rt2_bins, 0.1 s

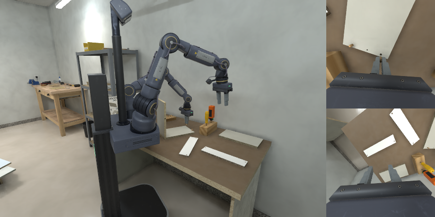R 503 -326 357, 13 -4 -99, 1 100 -4, 45. L 569 149 63, 0 0 -100, -20 98 0, 6. Base. Camera -224 -1035 597, 41 87 -27, 90 -43 -1

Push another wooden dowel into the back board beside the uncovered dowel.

0 128 128 128 128 128 128 151 127 128 126 128 128 128 255 128 128 128
